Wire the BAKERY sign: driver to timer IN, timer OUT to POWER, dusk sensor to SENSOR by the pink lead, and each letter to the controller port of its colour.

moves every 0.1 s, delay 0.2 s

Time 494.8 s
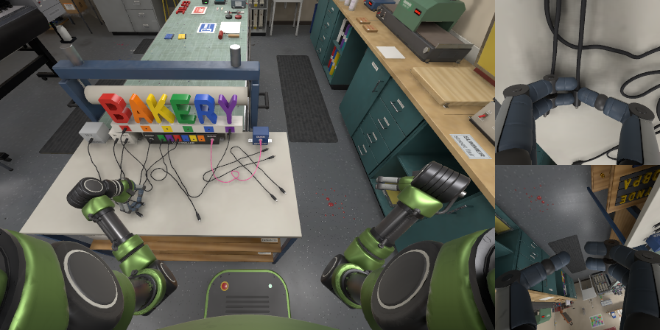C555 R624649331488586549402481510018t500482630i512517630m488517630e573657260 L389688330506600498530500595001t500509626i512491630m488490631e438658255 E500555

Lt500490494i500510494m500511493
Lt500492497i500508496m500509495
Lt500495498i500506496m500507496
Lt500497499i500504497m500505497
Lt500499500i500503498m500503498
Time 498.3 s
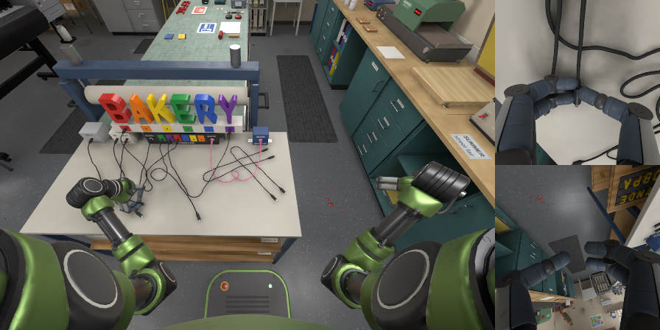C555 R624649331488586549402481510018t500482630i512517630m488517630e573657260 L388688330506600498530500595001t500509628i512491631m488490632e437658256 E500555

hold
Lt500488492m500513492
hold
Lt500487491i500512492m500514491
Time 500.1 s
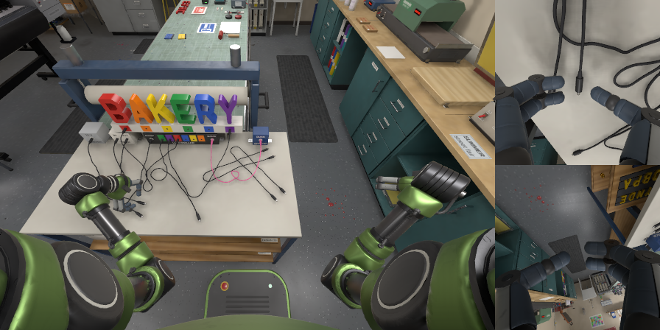C555 R624649331488586549402481510018t500482630i512517630m488517630e573657260 L389681330506600498530500595032t500525630i512476631m488476631e436658257 E500555

L503508501500498500500t500494500i500505500m500505500
L505516503501497500500
L506519503501497500500i500505500m500505500
L504516502t500497498i500502499m500502499
L502510502t500493496i500505498m500506498
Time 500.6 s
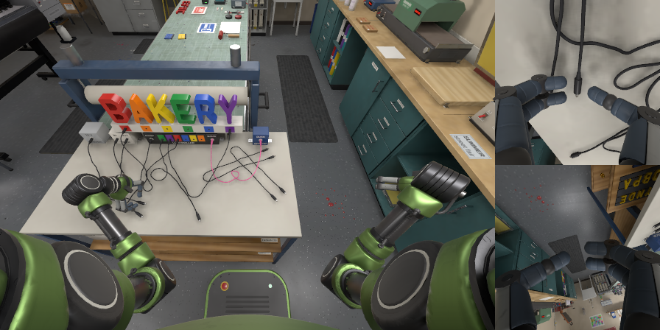C555 R625649331488586549402481510018t500482630i512517630m488517630e573657260 L389684331506600498528500596024t500521630i512480631m488480631e437658257 E500555

L501507503t500499500i500501500m500501500
L502504505t500501501
L502502507
L502501508
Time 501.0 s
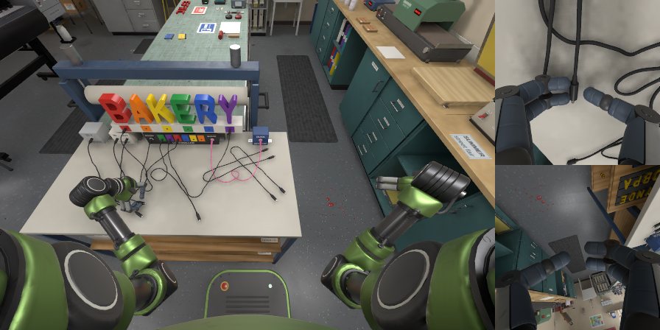C555 R624649331488586549402481510018t500482630i512517630m488517630e573657260 L390688332506600499527500596016t500517628i512483630m488484630e438658255 E500555

L502500507m500499500
L501500503
L500500499
hold
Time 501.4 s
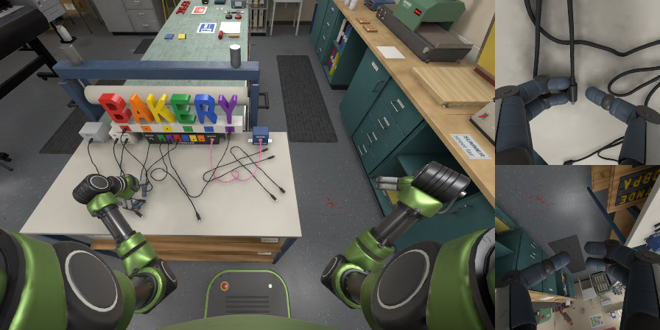C555 R624649331488586549402481510018t500482630i512517630m488517630e573657260 L391688334506600499527500596019t500519629i512482630m488482631e438658256 E500555

hold
hold
hold
L499500498500498500500
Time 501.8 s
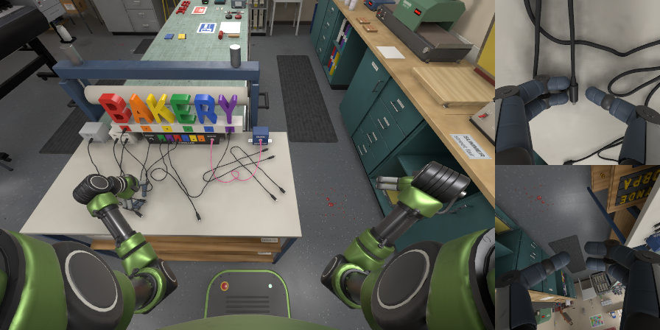C555 R624649331488586549402481510018t500482630i512517630m488517630e573657260 L391689334506600499527499596020t500519629i512482630m488482631e438658256 E500555

L499500498500497500500
L498500497500496500500
L499501497500496500500
L499503497
L500505497500498500500
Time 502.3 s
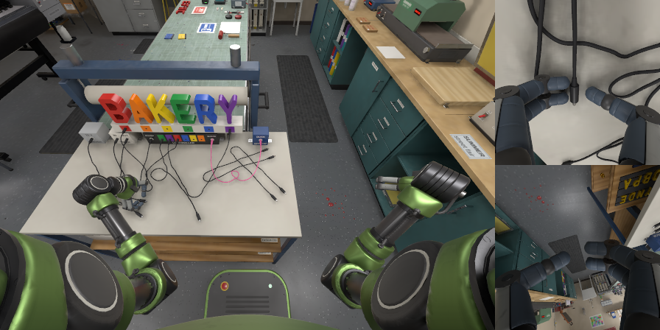C555 R624649331488586549402481510018t500482630i512517630m488517630e573657260 L390689334506600499525500597020t500519629i512482630m488482631e438658256 E500555

L501506497
L501507497
L501507497t500501501
Lt500501502
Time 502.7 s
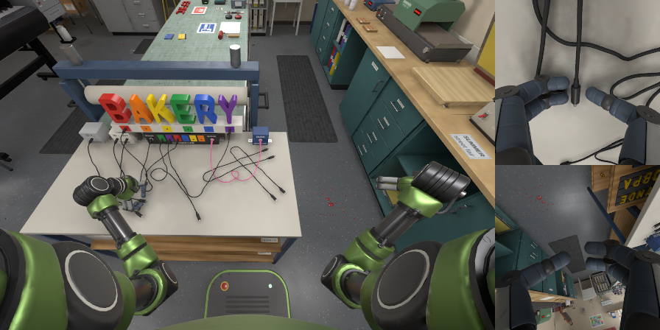C555 R624649331488586549402481510018t500482630i512517630m488517630e573657260 L390689334506600500522499597020t500519628i512482630m488482631e438658255 E500555

hold
hold
Lt500497502i500504501m500505500
hold
Li500504501m500505500
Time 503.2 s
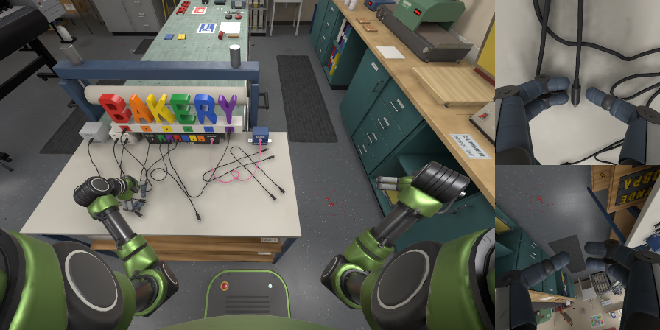C555 R624649332488586549402481510018t500482630i512517630m488517630e572657260 L390689334505600500522499597019t500519628i512482630m488482631e438659255 E500555

Lt500497501i500504501m500505500
Lt500497502i500504501m500505500
Lt500497502i500504501m500505500
Lt500502502i500504501m500500499
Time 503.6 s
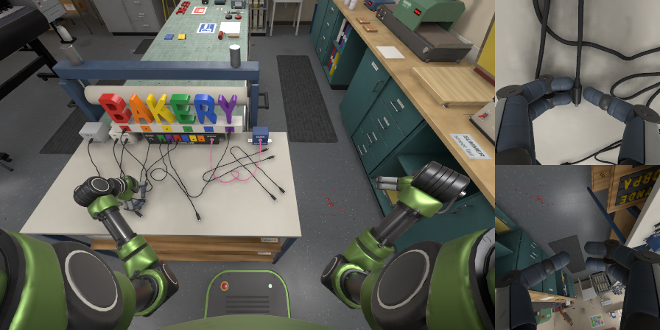C555 R624649332488586549402481510018t500482630i512517630m488517630e572657260 L390689334505600500522499597012t500515628i512486630m488487631e438659255 E500555

Lt500501500i500500499m500501499
Lt500498499i500502499m500503498
Lt500495497i500502498m500505497
Lt500495498i500503499m500505498
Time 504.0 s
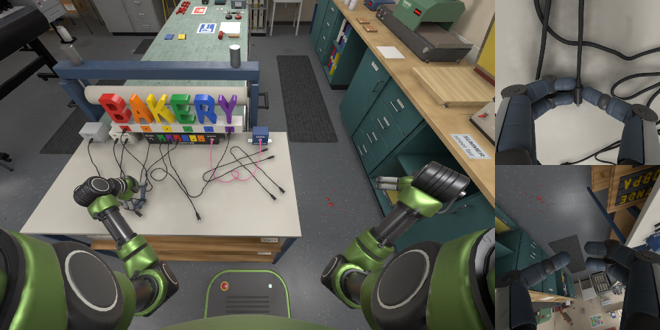C555 R624649332488586549402481510018t500482630i512517630m488517630e572657261 L390689334505600500522499598007t500514628i512490630m488489631e438659255 E500555

hold
hold
hold
L500502499t500497500i500502500m500503499
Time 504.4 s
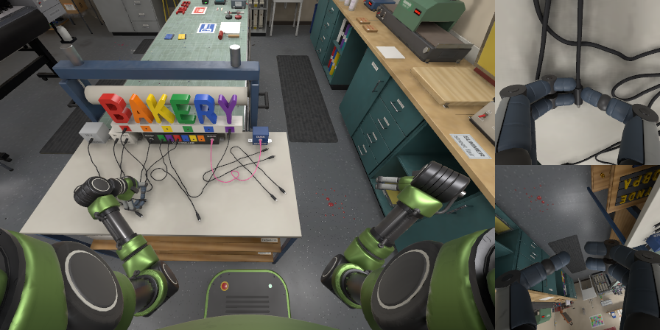C555 R624649332488586549402481510018t500482630i512517630m488517630e573657260 L390690333505600500522499597006t500513626i512490628m488490630e439659255 E500555

L499500499t500498500
L499497499t500498501i500501501m500502500
L499495500m500502499
Li500501500
Li500502499
Lm500503499
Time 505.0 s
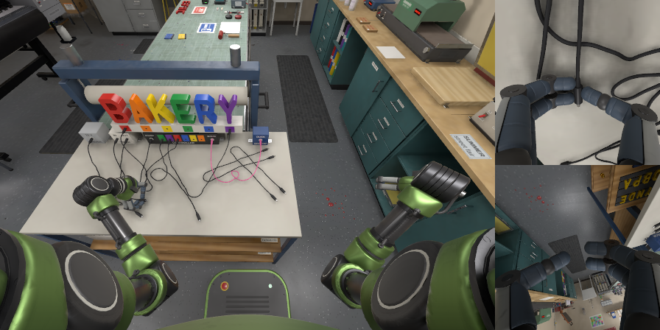C555 R624649331488587549402481510018t500482630i512517630m488517630e573657260 L390689333506600499522500597006t500513628i512489630m488490631e438658255 E500555

hold
hold
Lt500492495i500506497m500507496
Lt500485489i500512493m500512492
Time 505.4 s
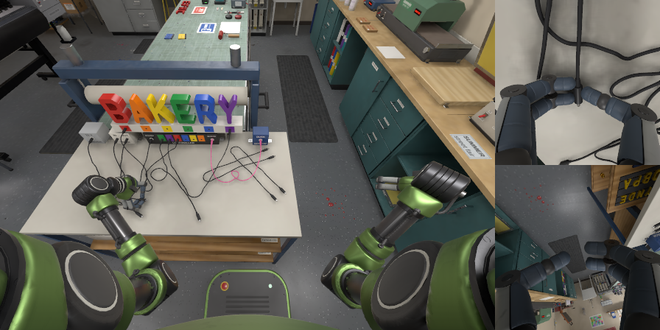C555 R624648331488586549402481510018t500482630i512517630m488517630e573657260 L390688333506600499522500597006t500513628i512489630m488490631e438658256 E500555

Lt500480484i500516490m500517489
Li500516490m500517489
Lt500483488
hold
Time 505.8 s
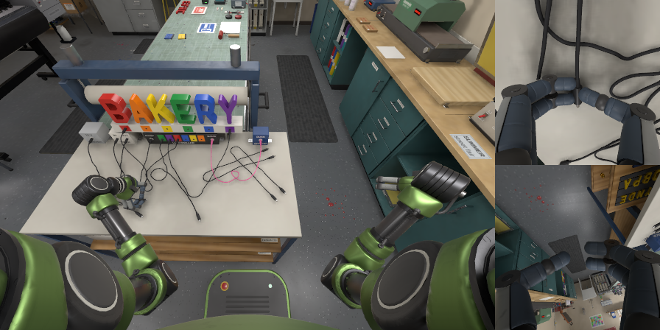C555 R624649331488586549402481510018t500482630i512517630m488517630e573657260 L390688333506600499522500597002t500509625i512490630m488490630e438658256 E500555

hold
L500496499
L500491499
L500485499
L500479499
L499467500501504503500
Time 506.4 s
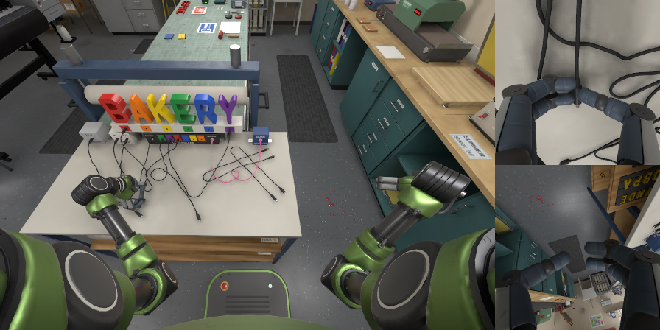C555 R624649331488586549402481510018t500482630i512517630m488517630e573657260 L390688333506600499522500597002t500509625i512490630m488490630e438658256 E500555

L497454502502509507500
L496438503504516512500
L495428504505521516500
L493421504507526521500
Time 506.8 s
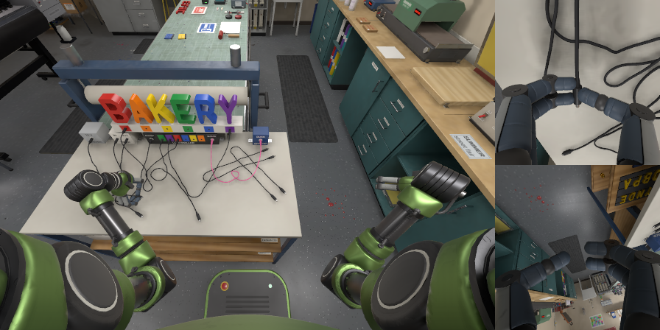C555 R624649331488586549402481510018t500482630i512517630m488517630e573657260 L390679334503600500526499597002t500509625i512490630m488490630e436658258 E500555

L493419504508528525500
L492422503512527529500
L492427503516526532500
L490433504518525534500
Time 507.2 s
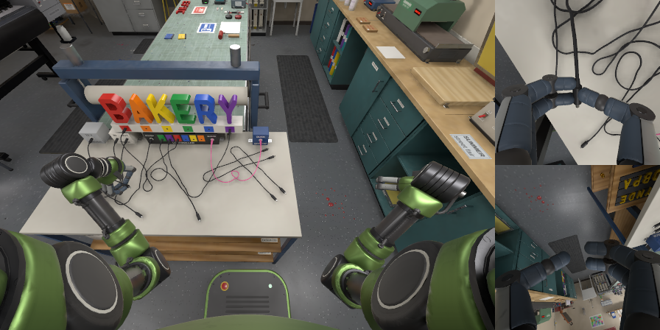C555 R624649331488586549402481510018t500482630i512517630m488517630e573657260 L387655335483598508549501587002t500509625i512490630m488490630e431656265 E500555

L487438507517524535500
L481442514515523537500
L476446521512522539500
L473450525510520541500
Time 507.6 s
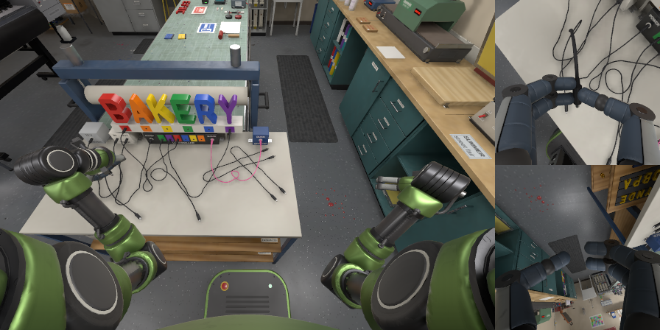C555 R624649331488586549402481510018t500482630i512517630m488517630e573657260 L384633338456583533570509571002t500509625i512490630m488490630e428654268 E500555

L473454525508518543500
L476457523506516545500
L479459520503514546500
L484462516499511546500
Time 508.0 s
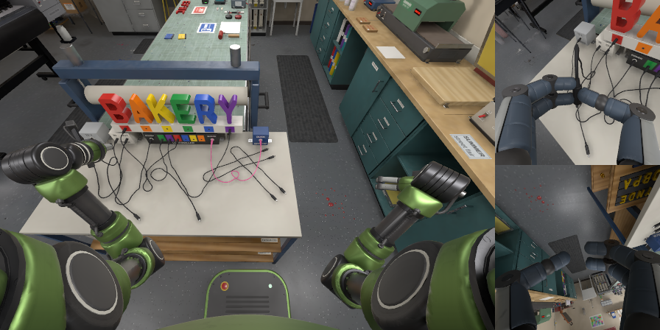C555 R625649331488587549402481510018t500482630i512517630m488517630e573657260 L375616345436554554575534556002t500509625i512490630m488490630e427653270 E500555

L487464513496508546500
L491466510493506546500
L494467507490504546500
L496468504486501546500
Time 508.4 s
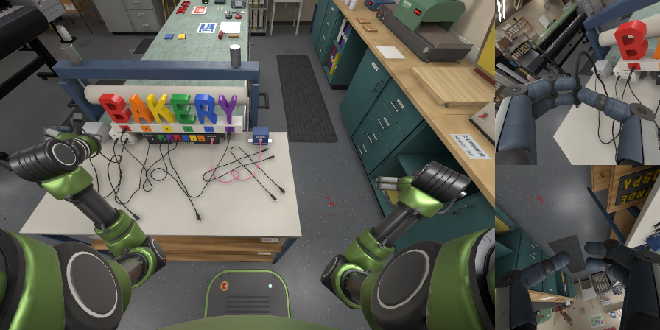C555 R625649331488586549402481510018t500482630i512517630m488517630e573657260 L369603352425519564557567547002t500509625i512490630m488490630e428653271 E500555

L498469502483499545500
L499470500479498543500
L499470499476496540500
L499469497473495538500
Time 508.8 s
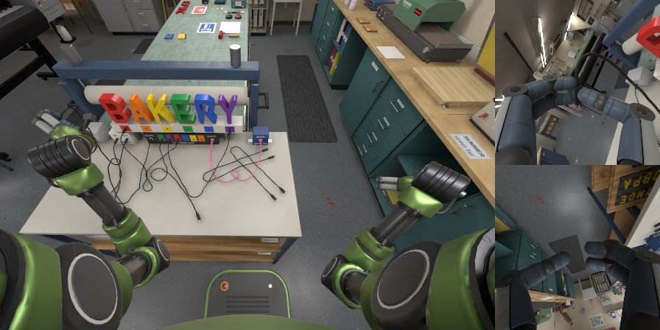C555 R624649331488586549402481510018t500482630i512517630m488517630e573657260 L367592354425490566518592535002t500509625i512490630m488490630e431654271 E500555

L499467496471494536500
L499465494468494533500
L498462492465494530500
L498458489463494527500
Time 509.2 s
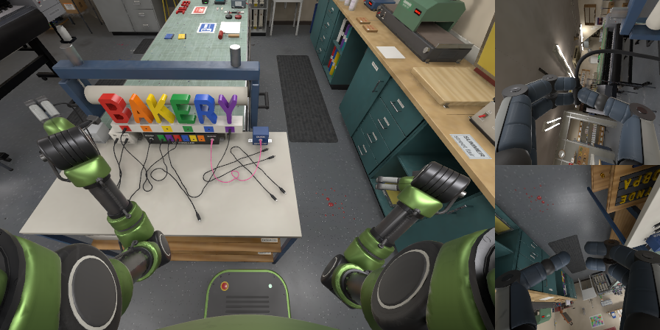C555 R624649331488586549402481510018t500482630i512517630m488517630e573657260 L367582354430477568475597507002t500509625i512490630m488490630e431652276 E500555

L498453487461494525500
L498446481459496523500
L498440477458498520500
L496431477458500518500
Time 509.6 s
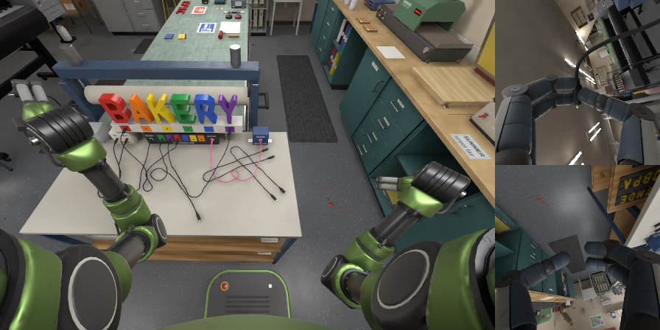C555 R624649331488586549402481510018t500482630i512517630m488517630e573657260 L366570351432483572447579469002t500509625i512490630m488490630e427645289 E500555

L494425480459502516500
L489420488461504514500
L486417494465505512500
L484416499470504514500
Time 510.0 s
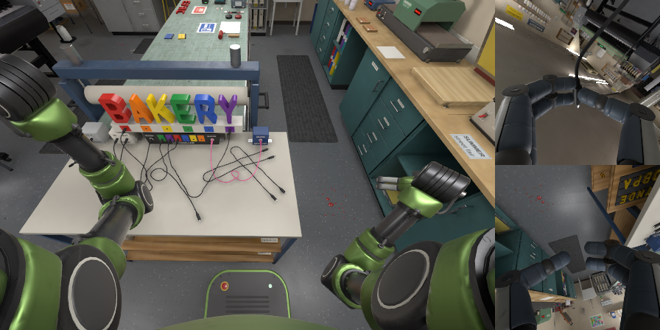C555 R624649331488586549402481510018t500482630i512517630m488517630e573657260 L365550345433502574434546440002t500509625i512490630m488490630e416626308 E500555

L485415501475503516500
L486416501482501514500
L488418500490501510500
L492429500496500505500
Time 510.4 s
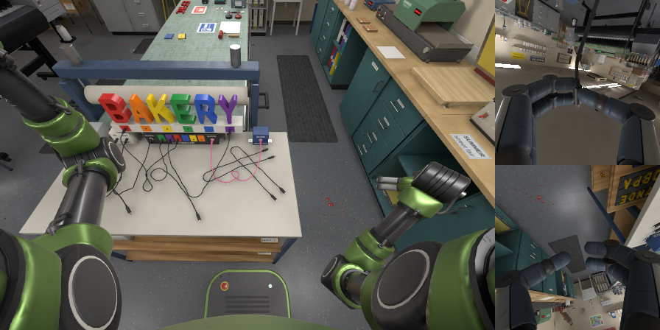C555 R625649331488586549402481510018t500482630i512517630m488517630e573657260 L360524344435520574427512433002t500509625i512490630m488490630e406596321 E500555

L495444499
L498465499
hold
L500493499
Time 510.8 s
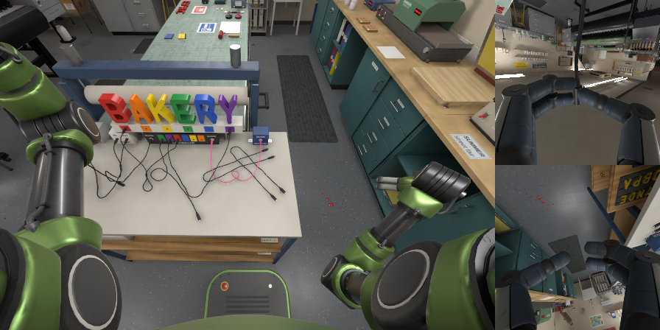C555 R625649331488586549402481510018t500482630i512517630m488517630e573657260 L357501345434521572426500432002t500509625i512490630m488490630e402574325 E500555

hold
hold
L501499498
hold
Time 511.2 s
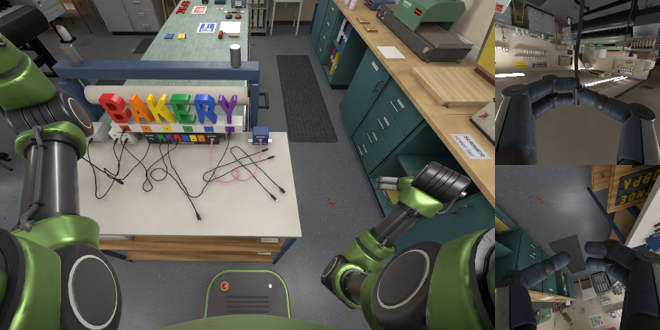C555 R625649331488586549402481510018t500482630i512517630m488517630e573657260 L357497345434521572426500432002t500509625i512490630m488490630e401570325 E500555

hold
L501499498
hold
L501499498
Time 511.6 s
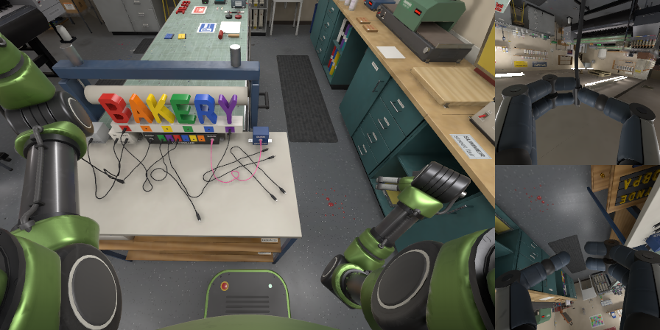C555 R625648331488586549402481510018t500482630i512517630m488517630e573657260 L357497345434521572426500432002t500509625i512490630m488490630e401570325 E500555

hold
hold
hold
hold
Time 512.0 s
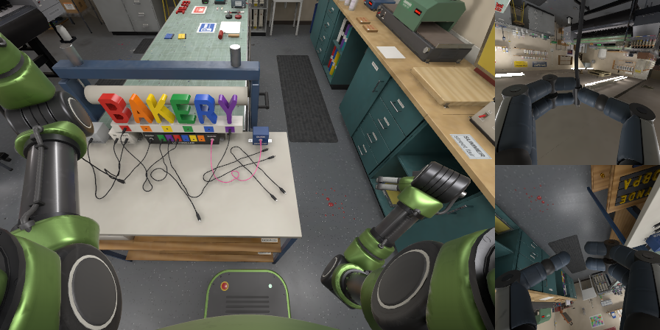C555 R625649331488586549402481510018t500482630i512517630m488517630e573657260 L357497345434521572426500432002t500509625i512490630m488490630e402570325 E500555

hold
hold
hold
hold
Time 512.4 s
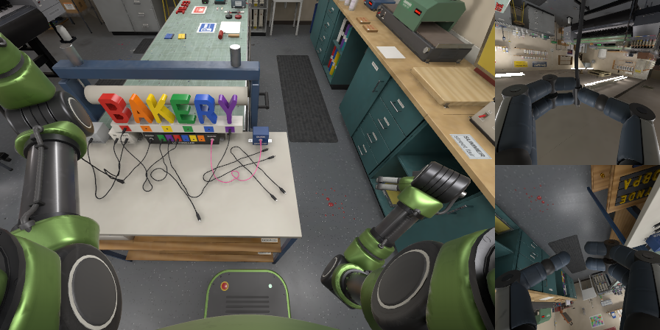C555 R625649331488586549402481510018t500482630i512517630m488517630e573657260 L357497345434521572426500432002t500509625i512490630m488490630e402570325 E500555

hold
L501498498
L503490499
L505480500
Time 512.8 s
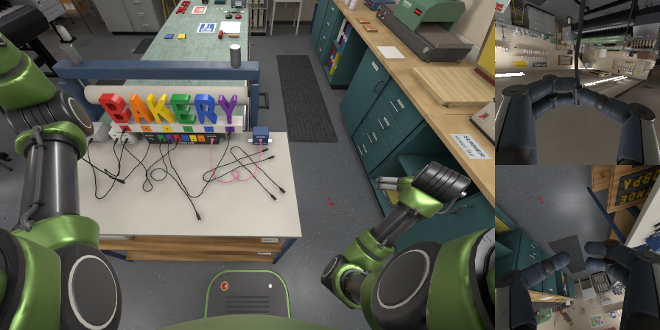C555 R625649331488586549402481510018t500482630i512517630m488517630e573657260 L357497345434521572426500432002t500509625i512490630m488490630e402570325 E500555

L507472500
L508468500
L509467500
L508467501
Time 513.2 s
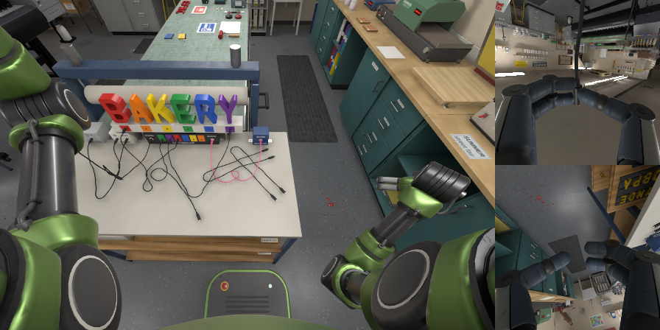C555 R625648331488586549402481510018t500482630i512517630m488517630e573657260 L358491345434521572426500432002t500509625i512490630m488490630e403566326 E500555

L508467501
L508467501
L508467501
L508467501
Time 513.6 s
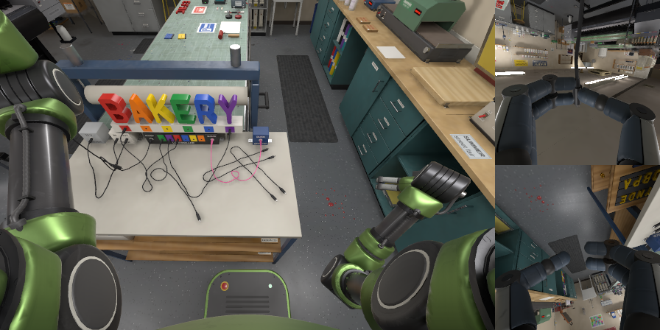C555 R625649331488586549402481510018t500482630i512517630m488517630e573657260 L361481346434521572426500432002t500509625i512490630m488490630e405555327 E500555

L508466501
L508467501
L508468501
L507471500
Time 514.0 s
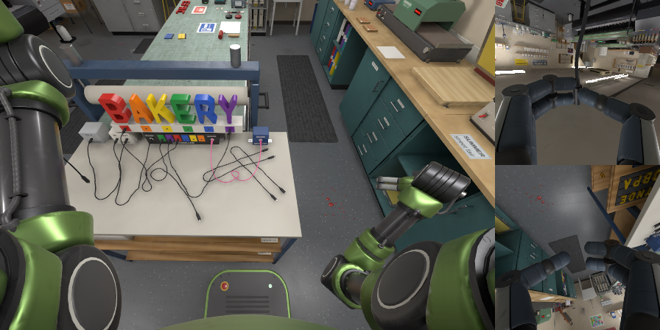C555 R625649331488586549402481510018t500482630i512517630m488517630e573657260 L363471347434521572426500432002t500509625i512490630m488490630e408545326 E500555

L505479499
L503488499
hold
hold
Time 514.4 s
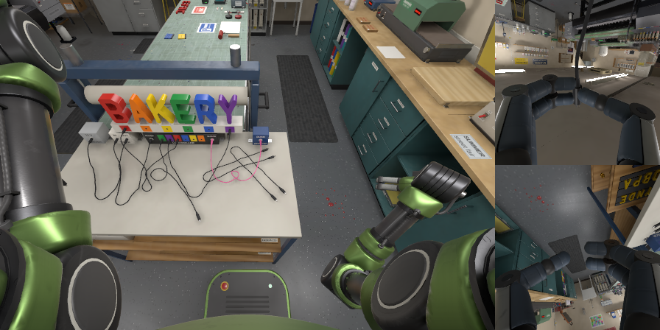C555 R624649331488586549402481510018t500482630i512517630m488517630e573657260 L365462348434521572427500432002t500509625i512490630m488490630e412536325 E500555

hold
hold
hold
hold
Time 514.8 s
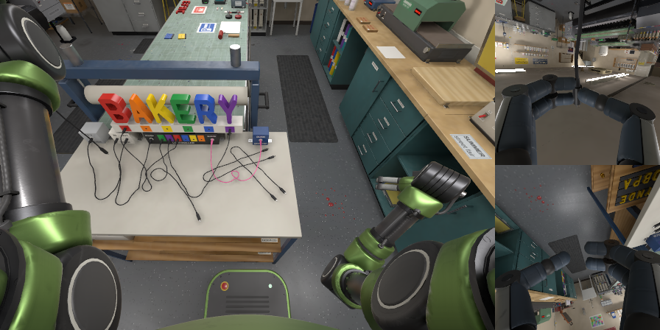C555 R625649331488587549402481510018t500482630i512517630m488517630e573657260 L365462348434521572426500432002t500509625i512490630m488490630e412535325 E500555

hold
hold
hold
hold
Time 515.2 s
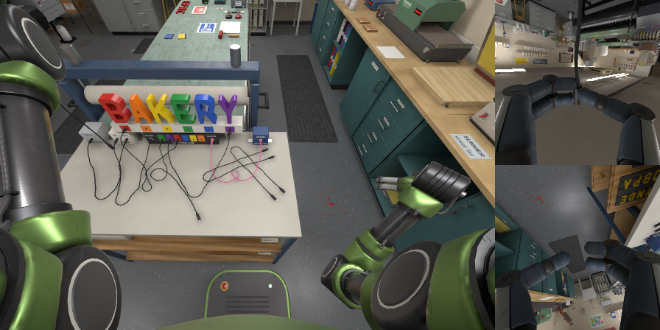C555 R625649331488586549402481510018t500482630i512517630m488517630e573657260 L365462348434521572426500432002t500509625i512490630m488490630e412536325 E500555

hold
hold
hold
hold
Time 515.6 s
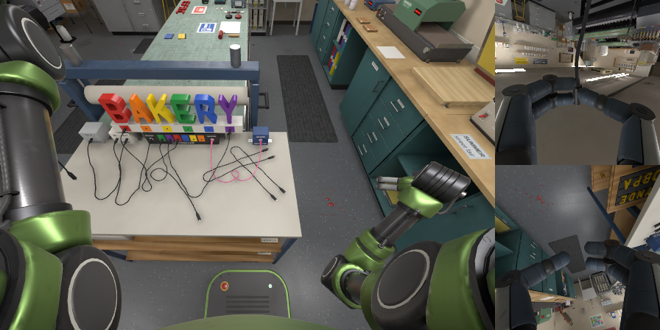C555 R625649331488586549402481510018t500482630i512517630m488517630e573657260 L365462348434521572426500432002t500509625i512490630m488490630e412536325 E500555

hold
hold
hold
hold
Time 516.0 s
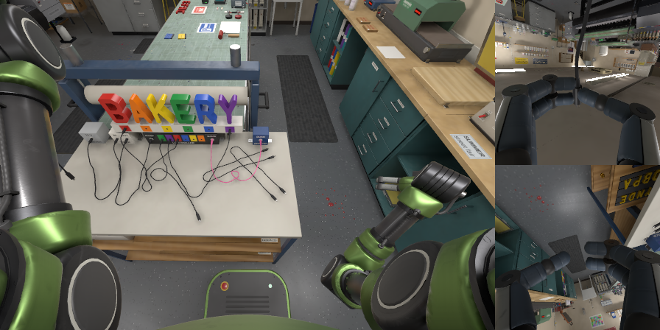C555 R625649331488586549402481510018t500482630i512517630m488517630e573657260 L365462348434521572426500432002t500509625i512490630m488490630e412536325 E500555

hold
hold
hold
hold
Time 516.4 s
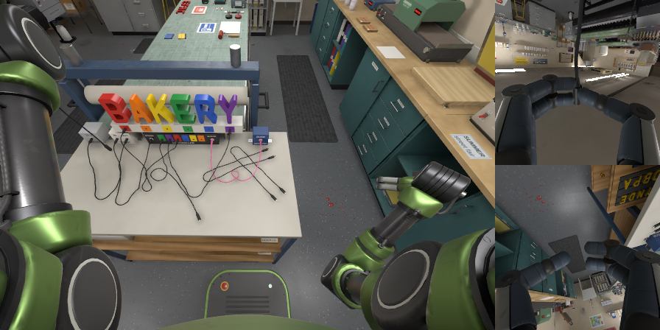C555 R625649331488586549402481510018t500482630i512517630m488517630e573657260 L365462348434521572426500432002t500509625i512490630m488490630e412536325 E500555

hold
hold
hold
hold
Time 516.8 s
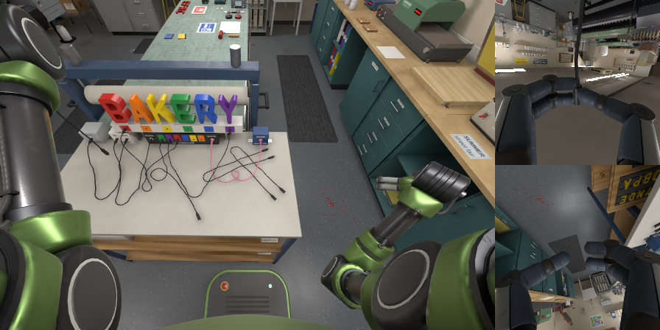C555 R625649331488586549402481510018t500482630i512517630m488517630e573657260 L365462348434521572426500432002t500509625i512490630m488490630e412536325 E500555

hold
hold
hold
hold
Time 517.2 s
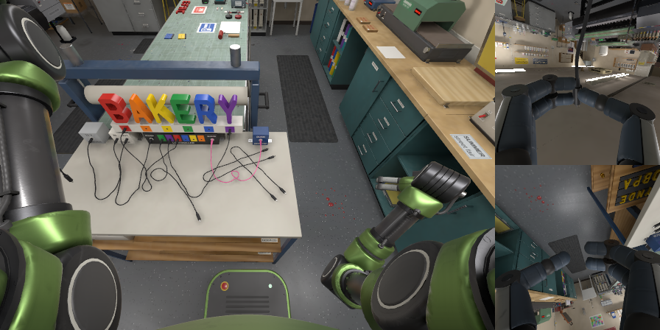C555 R625649331488586549402481510018t500482630i512517630m488517630e573657260 L365462348434521572426500432002t500509625i512490630m488490630e412536325 E500555

hold
hold
hold
hold
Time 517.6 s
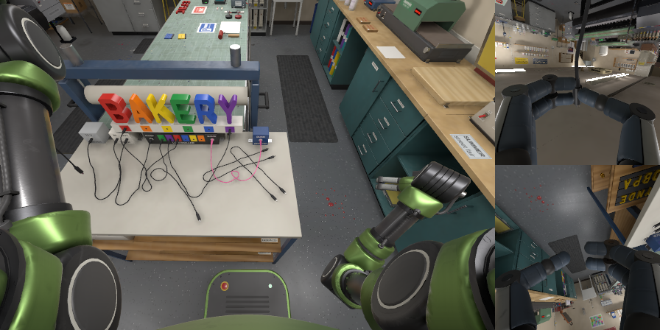C555 R625649331488586549402481510018t500482630i512517630m488517630e573657260 L365462348434521572426500432002t500509625i512490630m488490630e412536325 E500555

hold
hold
hold
hold
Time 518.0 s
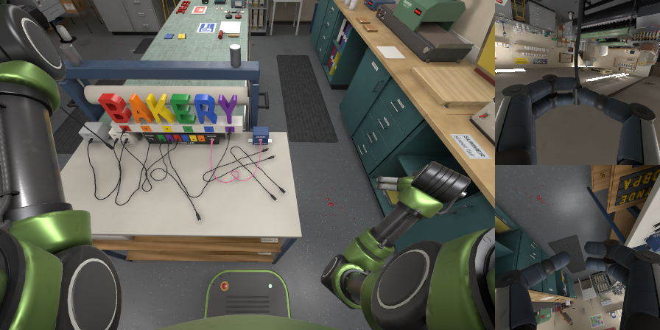C555 R625649331488586549402481510018t500482630i512517630m488517630e573657260 L365462348434521572426500432002t500509625i512490630m488490630e412536325 E500555

hold
hold
hold
hold
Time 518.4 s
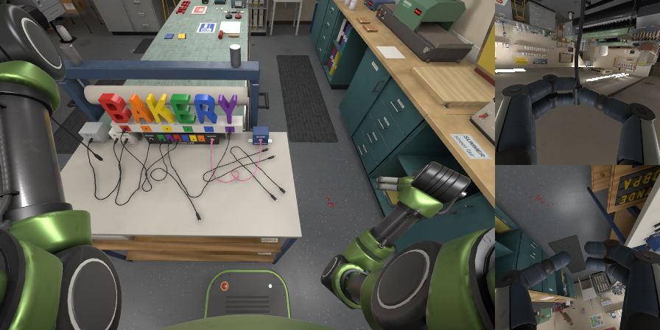C555 R625649331488586549402481510018t500482630i512517630m488517630e573657260 L365462348434521572426500432002t500509625i512490630m488490630e412536325 E500555

hold
hold
hold
hold
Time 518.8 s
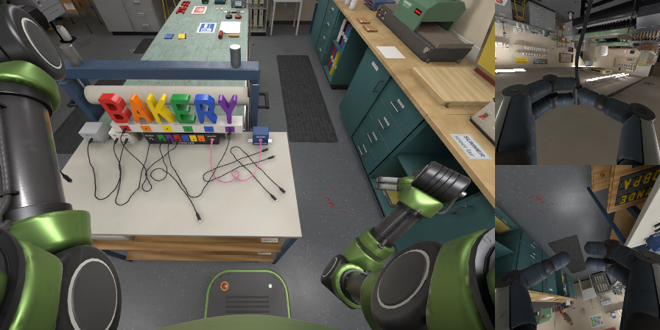C555 R625649331488586549402481510018t500482630i512517630m488517630e573657260 L365462348434521572426500432002t500509625i512490630m488490630e412536325 E500555

hold
hold
hold
hold
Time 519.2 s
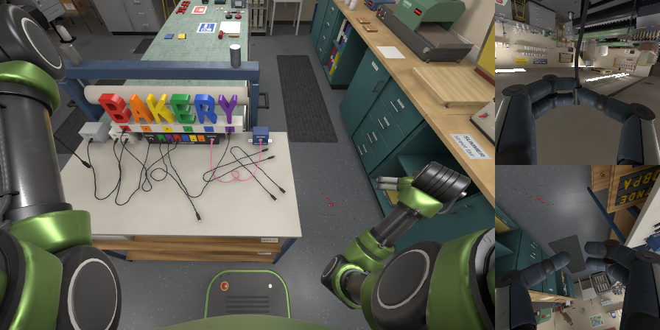C555 R625649331488586549402481510018t500482630i512517630m488517630e573657260 L365462348434521572426500432002t500509625i512490630m488490630e412536325 E500555

hold
hold
hold
hold
